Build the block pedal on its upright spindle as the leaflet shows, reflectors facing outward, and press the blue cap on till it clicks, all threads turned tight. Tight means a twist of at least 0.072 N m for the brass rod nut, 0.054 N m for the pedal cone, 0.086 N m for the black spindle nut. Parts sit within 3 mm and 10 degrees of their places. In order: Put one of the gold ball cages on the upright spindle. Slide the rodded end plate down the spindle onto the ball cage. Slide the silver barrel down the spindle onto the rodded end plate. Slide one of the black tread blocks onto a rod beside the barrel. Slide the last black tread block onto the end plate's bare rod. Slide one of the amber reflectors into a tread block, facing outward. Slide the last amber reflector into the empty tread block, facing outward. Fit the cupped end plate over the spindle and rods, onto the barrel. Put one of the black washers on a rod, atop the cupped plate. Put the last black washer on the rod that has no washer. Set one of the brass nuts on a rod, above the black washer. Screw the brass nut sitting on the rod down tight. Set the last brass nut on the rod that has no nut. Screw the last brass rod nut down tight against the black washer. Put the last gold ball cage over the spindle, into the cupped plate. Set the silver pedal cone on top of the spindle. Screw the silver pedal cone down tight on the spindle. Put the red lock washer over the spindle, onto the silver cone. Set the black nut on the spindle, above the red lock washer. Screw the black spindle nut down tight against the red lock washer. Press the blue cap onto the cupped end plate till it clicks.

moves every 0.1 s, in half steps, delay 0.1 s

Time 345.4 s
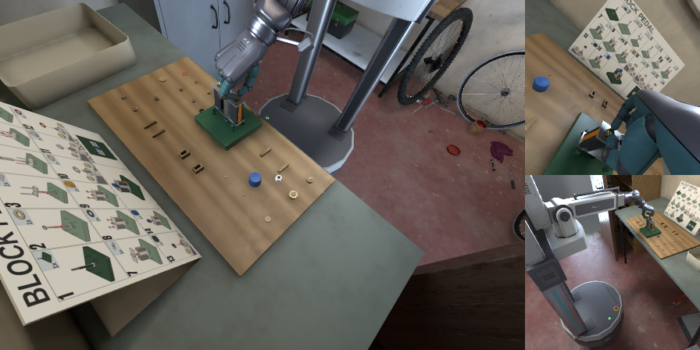C559 R491600358494600506422499437000t516536605i520559604m507533570r493529564l482531556e527546396

Rm500501506r499500503l500500502
Rt501499499i499501500m500502509r499499506l500500508
Rr499501510l500500506
R498498500t501498499i499501500m499503509l500501509
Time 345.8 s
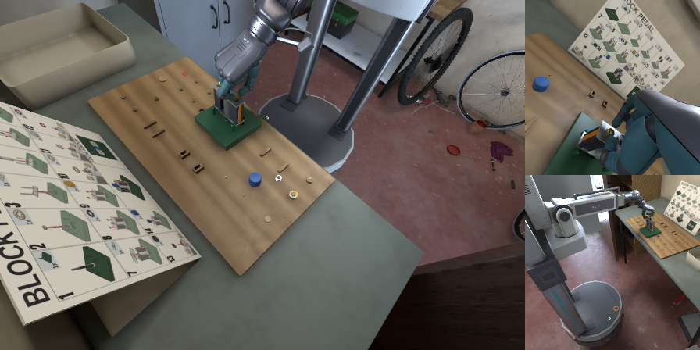C559 R491600358494600506422499437000t517533604i519563605m507534576r492528568l482530561e527546396

R500490498t501494501i499505500m499502507
R502482494500502500500m499501503r500502505l500502507
R511486481500504500500t500496500m500501503r500501503l500501502
R522500467498508498500r500501502l500501502
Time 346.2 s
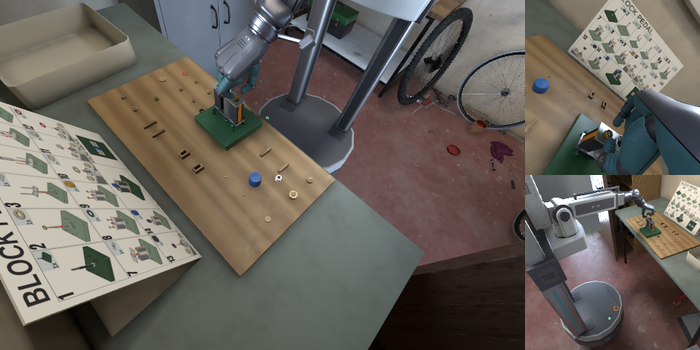C559 R492597358494600506422499438008t518528605i518567605m506536583r492531577l482532568e528544395

R533516456498512498500l500500502
R541526449498516500500m500500502
R548532439496522500500
R552536433496526498500
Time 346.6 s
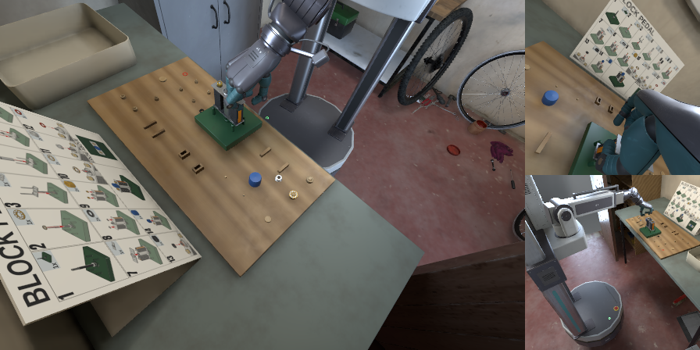C559 R500601348495600505416498446009t517528604i518568605m506536586r492531578l482532570e536548384

R555538427496528498500m500500501
R557540426496530500500
R557538426494530500500
R557538428494528500500
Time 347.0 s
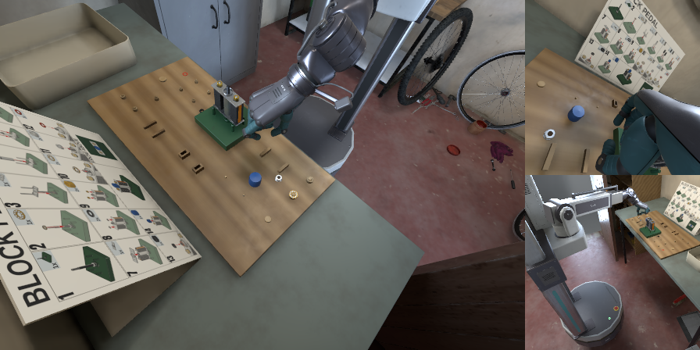C559 R512609333496600503406497465009t517527604i518568605m506536587r492531578l482532570e547556365

R557538430496526500500
R552536433496524500500
R544534445496520500500
R533534456498514498500
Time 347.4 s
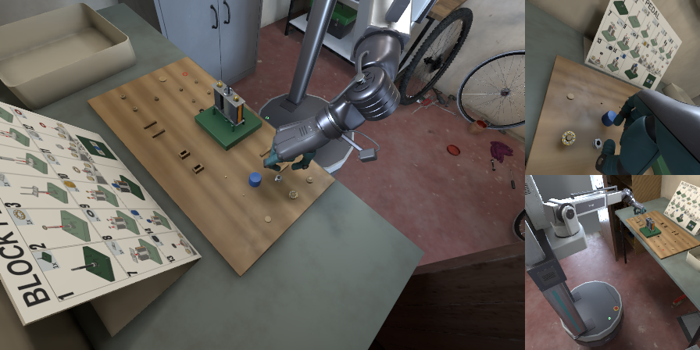C559 R524617318496600500401496484009t517527604i518568605m506536587r492531578l482532570e558563348

R520530473498510498500
R511524485
R504514494500502500500
R500506498
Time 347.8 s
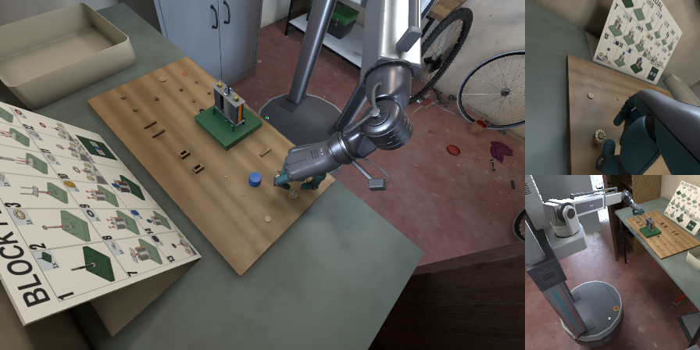C559 R528623313496600500401496490009t517527604i518568605m506536587r492531578l482532570e561568343

hold
hold
R496508500
R494518498
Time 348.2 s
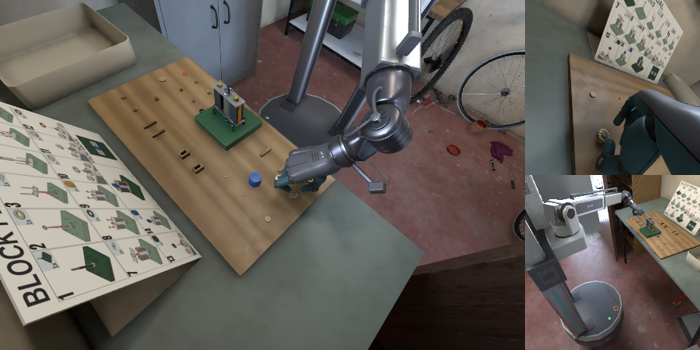C559 R528624312496600500401496490009t517527604i518568605m506536587r492531578l482532570e561568343

R494522498
R496522498
R498518500
R498514500
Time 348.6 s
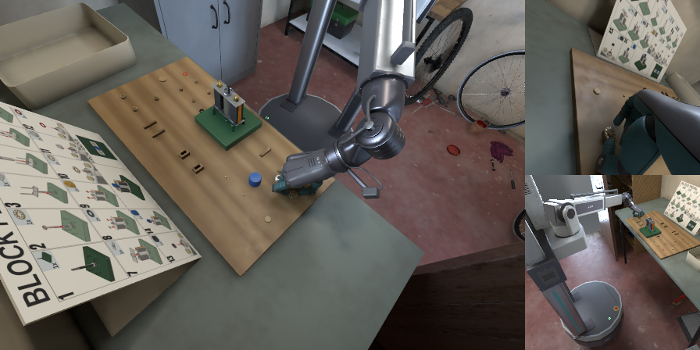C559 R528628312496600500401496490009t517527604i518568605m506536587r492531578l482532570e561572342

hold
hold
Rt500502500i500499500
Rt500505500i500496500
hold
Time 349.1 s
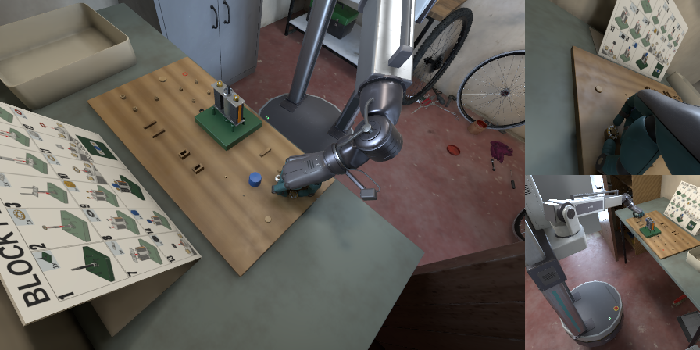C559 R528629312496600500401496490007t517529604i518567605m506536587r492531578l482532570e561573342

Ri501496500
Rt500501500i501495499
Rt500499499i500498499m500500499
Rm500499497r500499497l501500498
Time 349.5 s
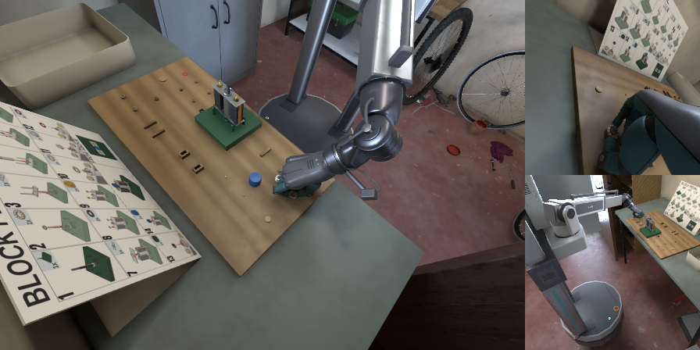C559 R528629312496600500401496490004t517531604i518563605m506536587r492531578l482532570e561573342

Rt500502499i500498499m500498496r500499496l501500497
Rm500498496r500499496
Rm500499496r500499496l501500497
Rr500499496
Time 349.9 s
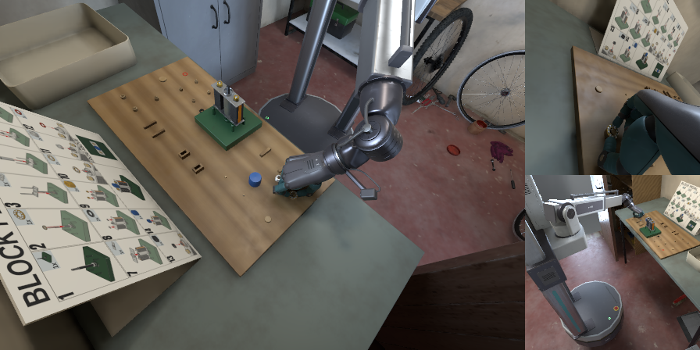C559 R528629312496600500401496490002t517531604i518563605m507534582r492530574l482532567e561573342

hold
R498496500
R498490500
R498482502
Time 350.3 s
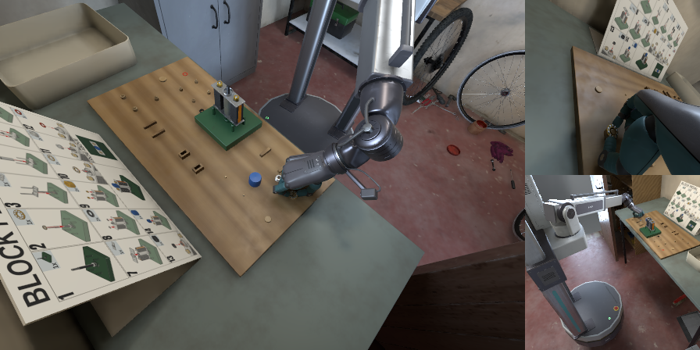C559 R528628312496600500401496490002t517532604i518563605m507535581r492530572l482532565e561572342

R496476504
R491472507t500501500i500498500m500499499l501500500
R487468515t500501500i500498500
R485474517500502500500t500502501i500498500m500502507r499502506l500501506
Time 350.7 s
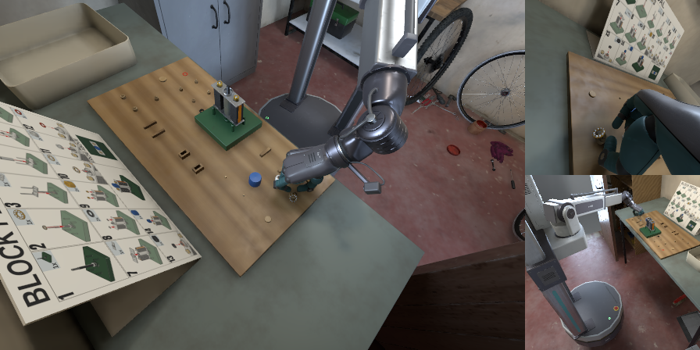C559 R526623314496600500401496490000t517533603i519560604m507534580r492530572l483531565e560567344

R489488511t500505500i501496499
Ri501496499
Rt500504500i501496499r500500501
Rt500503500i500496499
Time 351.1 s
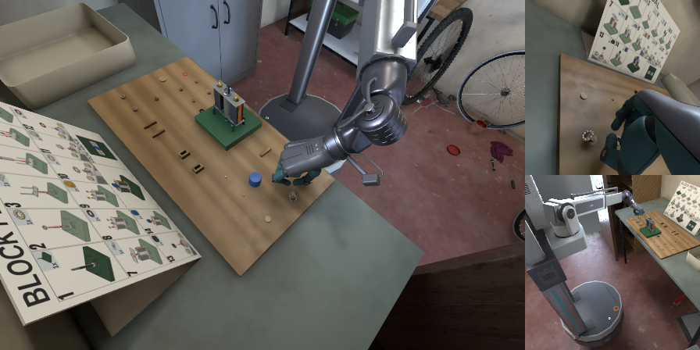C559 R525621315496600500400496491000t517538604i520556603m507536587r491532579l482532570e559566345

Ri500496499
R500498504t500502500
R505492510t500503500
R511486519
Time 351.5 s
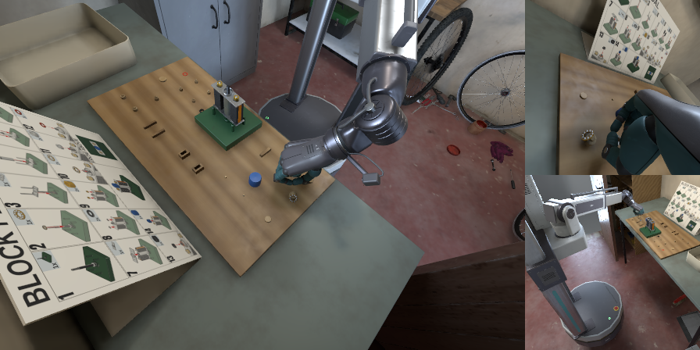C559 R526621316496600500400496491000t517540604i520553603m507536587r491531578l482532570e559565346

R516482527t500503500
R520478533t500503500
R525472540t500499499
R527472546t501500498i501498498m500499498r500499497l501500499
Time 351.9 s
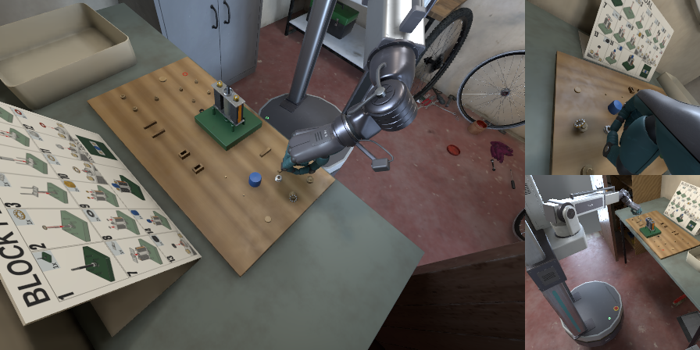C559 R531616323496600500400496491000t517541605i520553603m507536587r491531578l482532570e563561353

R527478544m500499496r500499496l501499497
R524484538m500498496r500499496l501499497
R516496527m500499496r500499496l501500497
R509506517m500499497r500499496l501500498
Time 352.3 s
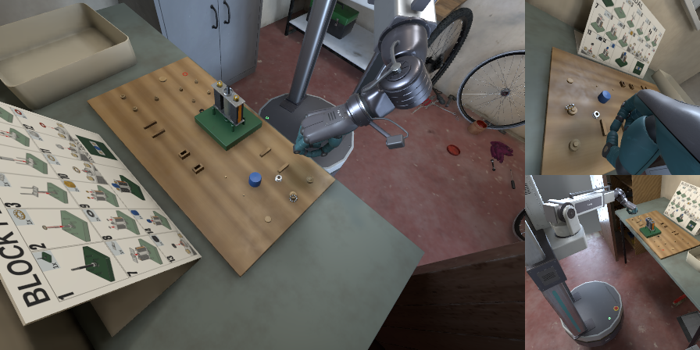C559 R536612331496600499400496491000t518540603i520552602m507535583r491530575l482531567e568558361

R504508506m500499497l501500498
Rr500500497
Rm500500499
hold
R494498502i500499500r500500499
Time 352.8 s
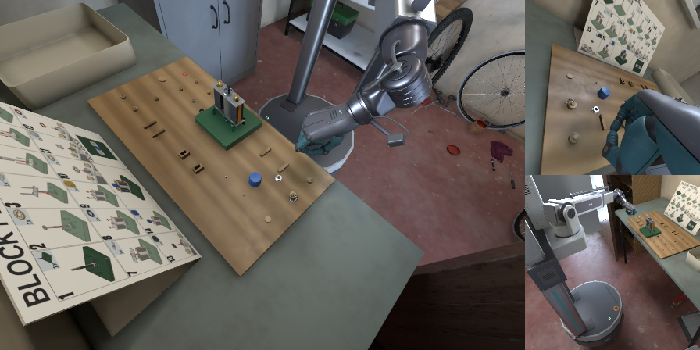C559 R537613332496600500400496491000t518540603i520552602m507534580r492530572l482531565e569559362

R484492507t500497501i499504501m500501502r500500501l500501502
R471484514500502500500t499493501i498511503m500502505r500501503
R459478519500506500500t499489500i497515503m499502506r500500504l500501502
R448472523500506498500t500490500r500501503l500501502
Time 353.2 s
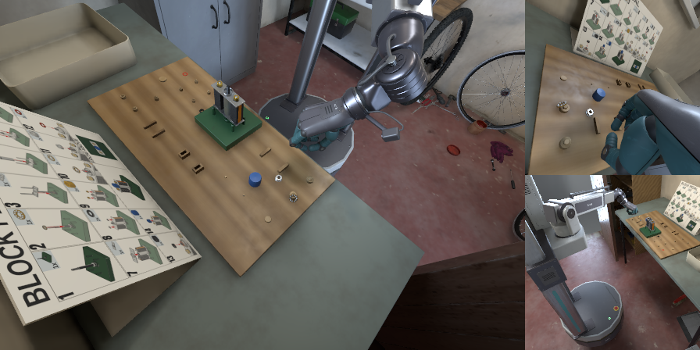C559 R531610334496600500400496493000t517534604i519562604m507536584r492531575l482532566e564556364

R436466528500508498500r499501503l500501502
R428460533500508500500m500500501l500500504
R421456537500510500500
R413452538500512500500t500499500l500500501
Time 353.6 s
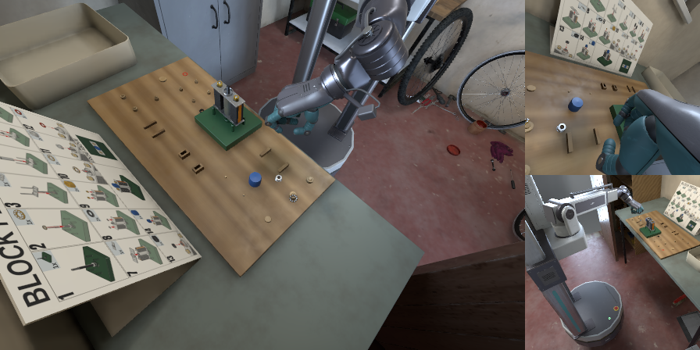C559 R517602341497600500400497499009t518528604i518568605m506536587r491532578l482532570e552549369

R409452540500514500500l500500501
R409456542500516500500
R405468544502516500500
R403482544502516500500
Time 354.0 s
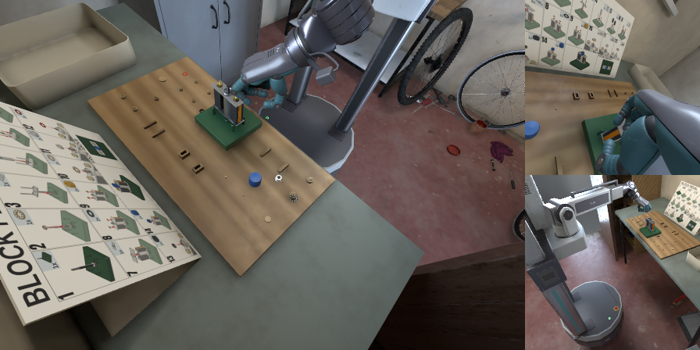C559 R498593350498600500401498510009t518528604i518568605m506536587r491532578l482532570e536541373

R403498544500516500500
R399508546500516500500
R399512546500516502500
R401514546500516502500
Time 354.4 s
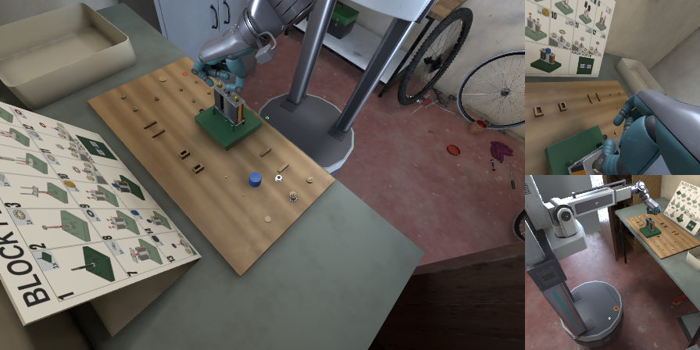C559 R480594358499600500402499520009t518527604i518568605m506536587r491532578l482532570e523541377

R401514546500516500500
R401516546500516500500
R401518546500518500500
R403520546502518500500
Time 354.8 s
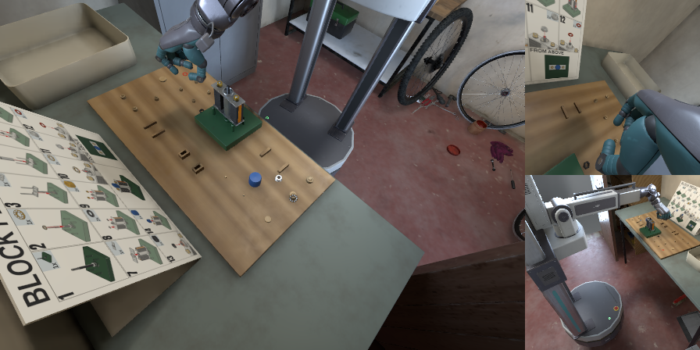C559 R456597369500600500406500533009t518527604i518568605m506536587r491532578l482532570e500544382

R405526544502516500500
R405534544500516500500
R409540542500514502500
R409548540500514502500
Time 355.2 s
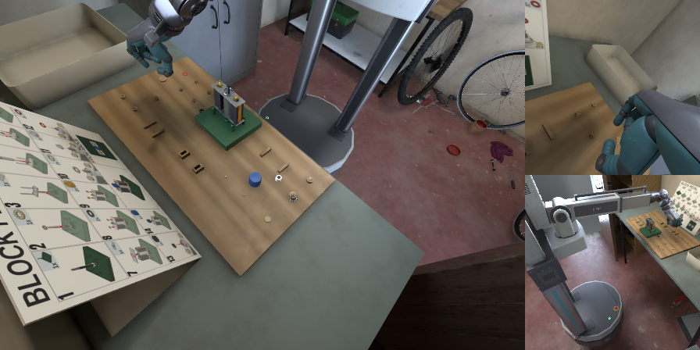C559 R437604379500600500410500544009t518527604i518568605m506536587r491532578l482532570e481550386

R411552540500514500500
R413550538500514500500
R417550539500512502500
R422548535500510502500
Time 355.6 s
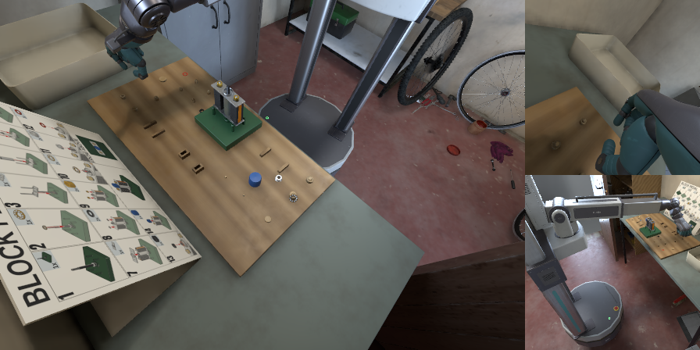C559 R418614387501600500415500552009t518527604i518568605m506536587r491532578l482532570e463559390

R434544530500508500500
R450540523500506500500
R469534516500504502500
R484526507500502502500
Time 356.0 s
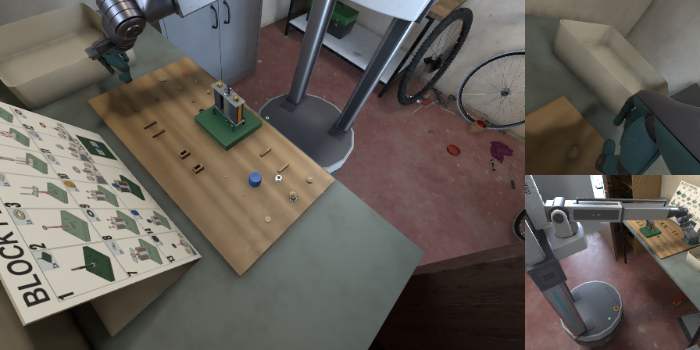C559 R407623392501600500417501556009t518527604i518568605m506536587r491532578l482532570e452567393

hold
R498504500
hold
hold
hold
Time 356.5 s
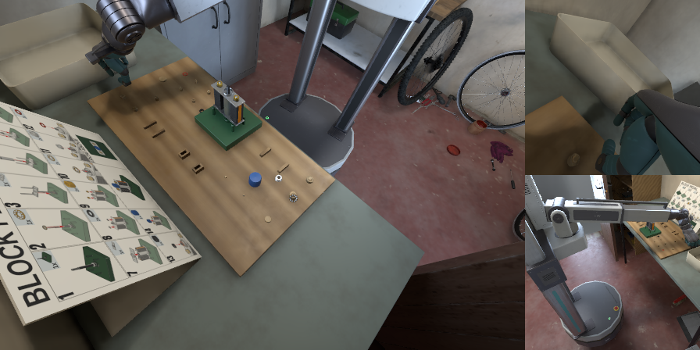C559 R406625393500600500418500557009t518527604i518568605m506536587r491532578l482532570e451569393

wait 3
R502484500500490500500
R502470502500478500500
R504464506500470500500
R505466508500464500500
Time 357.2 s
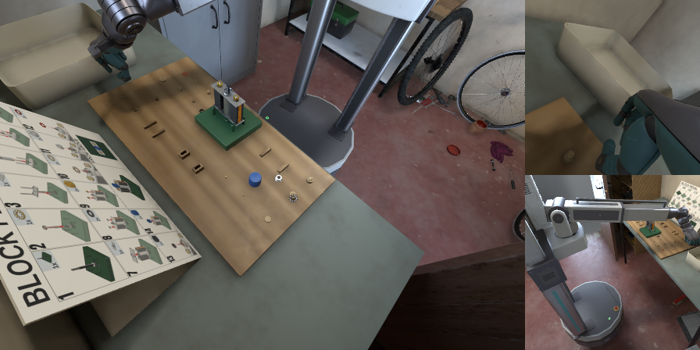C559 R407620393500600500411500545009t518527604i518568605m506536587r491532578l482532570e454564397

R509468511500462500500
R511470515500462500500
R515476521500462500500
R516482525500462500500
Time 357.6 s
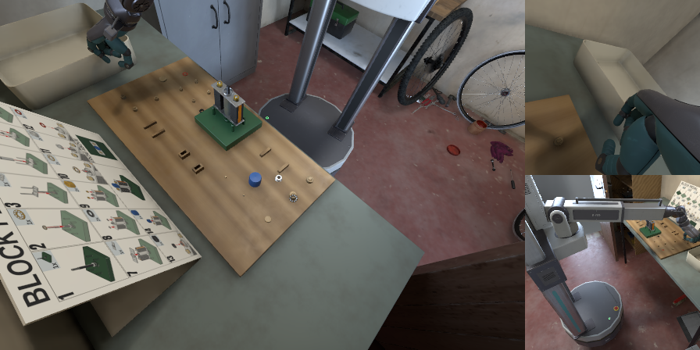C559 R409614397500600500402500518009t518527604i518568605m506536587r491532578l482532570e458558407

R516494525500468500500
R513504523498476500500
R507506512498486500500
hold
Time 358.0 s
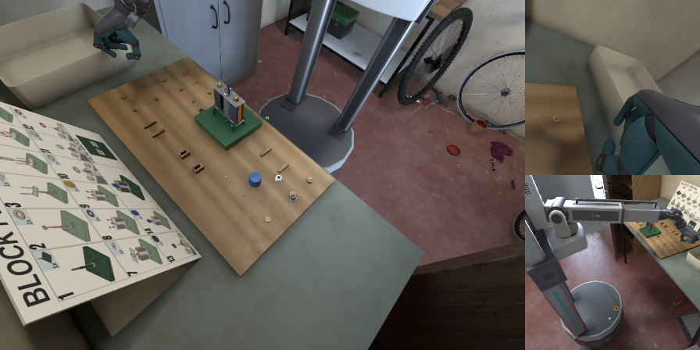C559 R412613401500600500400500500009t518527604i518568605m506536587r491532578l482532570e461558416

hold
hold
R513498491t500499500i500501500
R525496480
R536492470
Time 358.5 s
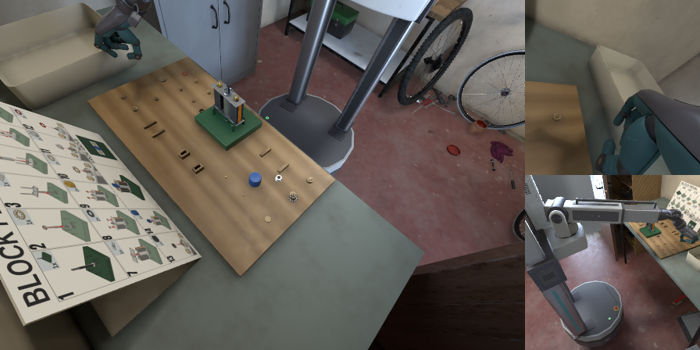C559 R414613400500600500400500500010t518527604i518568605m506536587r491532578l482532570e464558415

R544490463
R555488455
R563488448
R574486441500502500500
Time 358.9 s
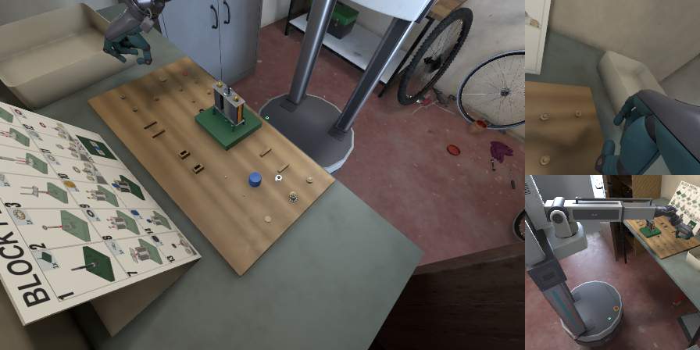C559 R424611392500600500400500500011t518527604i518569605m506536587r491532578l482532570e474556408

R578484435
R582482433
R585482431500500500500
R584482433500502500500
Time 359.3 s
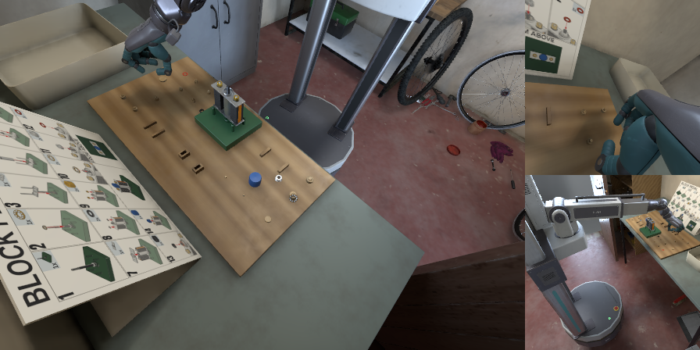C559 R441607378499600500400499501011t518527604i518569605m506536587r491532578l482532570e490552396

R582484433500502500500
R582484433
R582484433
R582482433500502500500
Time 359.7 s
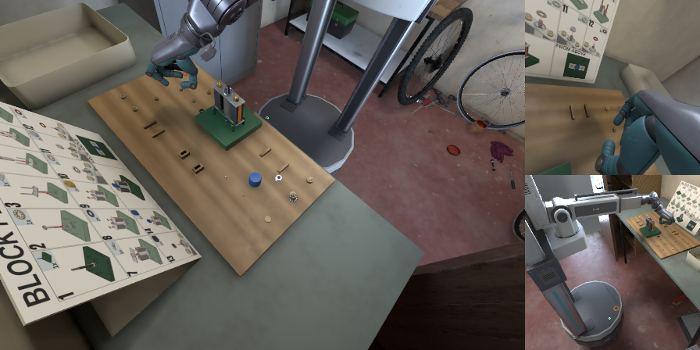C559 R459603364498600500400498502011t518527604i518569605m506536587r491532578l482532570e506550385

R582482433
R580482433
R580484433500502500500
R582486433
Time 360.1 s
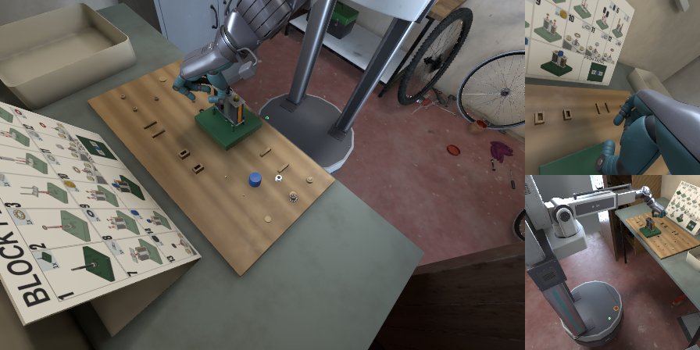C559 R477599350497600500400497503011t518527604i518569605m506536587r491532578l482532570e521547372

R582490433
R582502433
R580516435500502500500
R578532437
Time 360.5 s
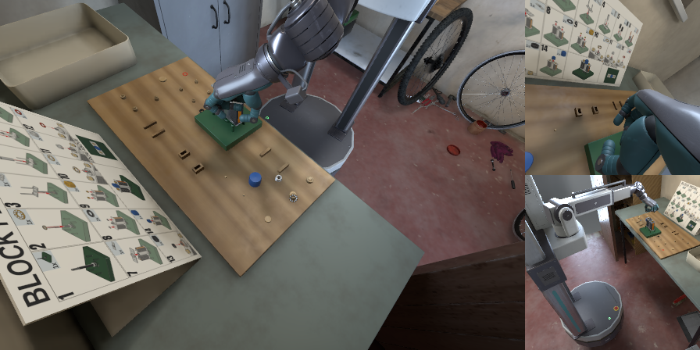C559 R495599336497600500400497504011t518527604i518569605m506536587r491532578l482532570e536547359

R576542439
R574548441
R572548443
R572548443500502500500
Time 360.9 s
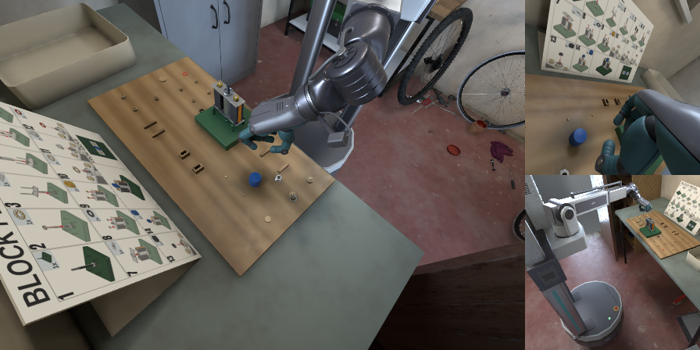C559 R512608323496600501400496505011t518527604i518569605m506536587r491532578l482532570e549555347

R568546446
R557544454
R544540465
R527532478
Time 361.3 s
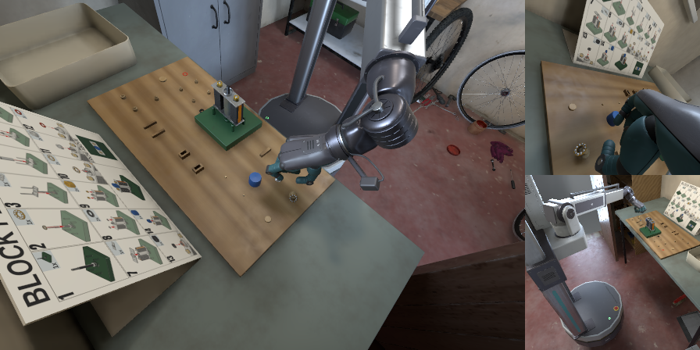C559 R526618312495600501400495506011t518527604i518569605m506536587r491532578l482532570e560564337

R515528487
R504516494
R500504498
hold
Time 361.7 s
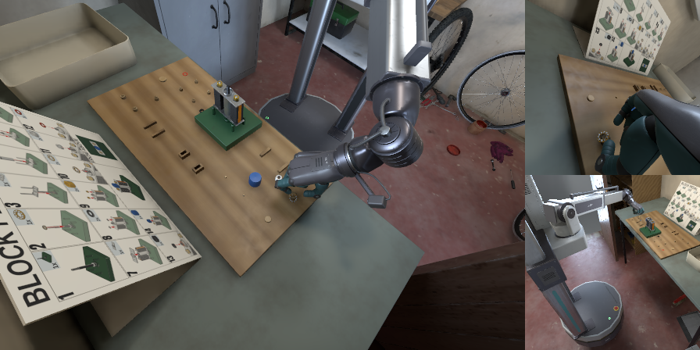C559 R529622310496600501400495506011t518527604i518569605m506536587r491532578l482532570e562567335

hold
hold
hold
R496500502
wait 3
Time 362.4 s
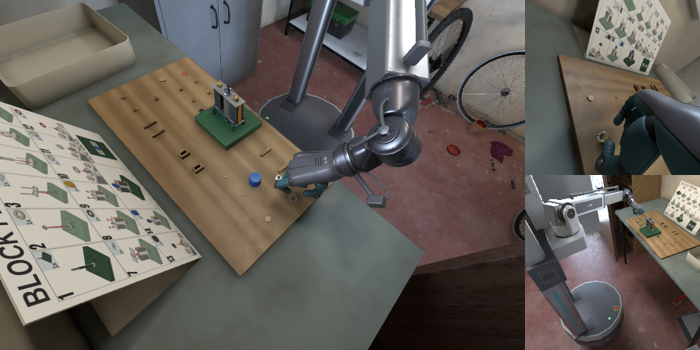C559 R529622310496600501400496506011t518527604i518569605m506536587r491532578l482532570e562567335

R496510500
R496522500
R496528498
R496526500498500500500
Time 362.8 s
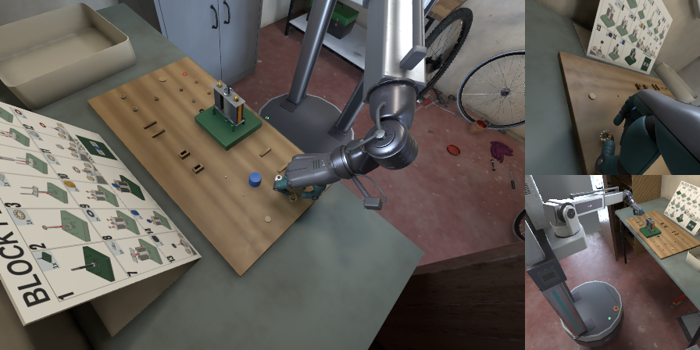C559 R528626310496600501400496506011t518527604i518569605m506536587r491532578l482532570e562570335

R498522500
R498516500
R498508500
hold
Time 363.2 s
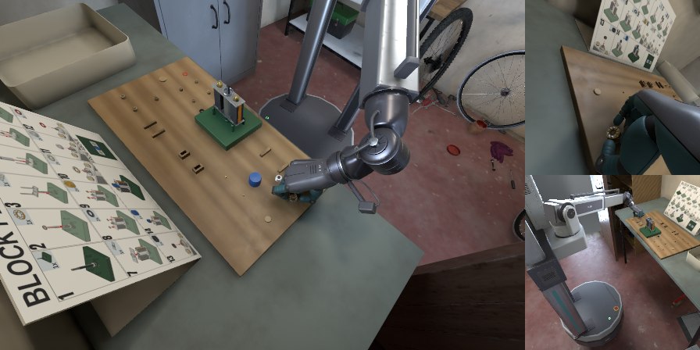C559 R528630309496600500400496506011t518527604i518569605m506536587r491532578l482532570e562573335

Rt500502500i500499500
Rt500505500i501495500
hold
Ri501495499
Rt500502500i500495499
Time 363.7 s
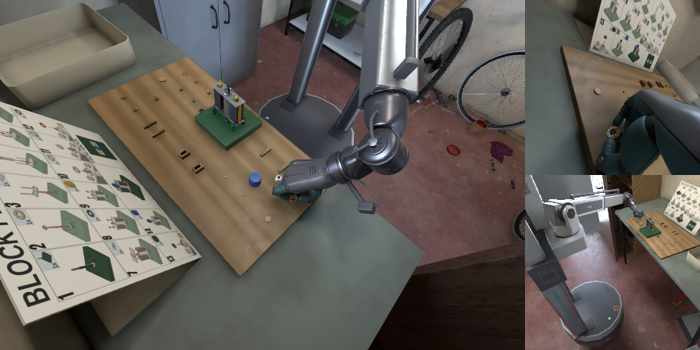C559 R528630310496600500400496506004t518531604i518565605m506536587r491532578l482532570e561573335

Rt500498500i500499500
Rt500499499i500498499m500499498r501499497l501500499
Ri500499499m500499496r501499496l501500497
Rt500502499i500498499m500498496
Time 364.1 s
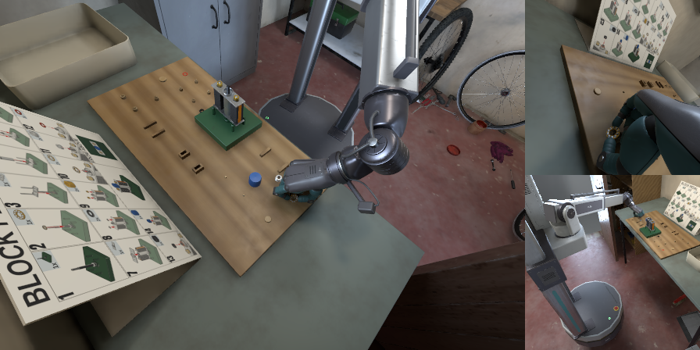C559 R528629310496600500400496506004t518529604i518563605m506536586r491531578l482532569e561573335

Rm500499496r500499496l501499497
Rm500499497r500499496
hold
Ri500498499
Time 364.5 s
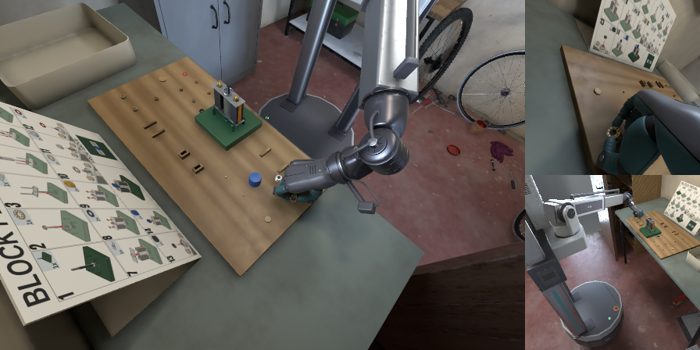C559 R528630310496600500400496506002t518531603i518563605m506534581r492530573l483531565e561573335

R498500500m500500499r500500498
R498500496
R497500490
R495500488
R495500488
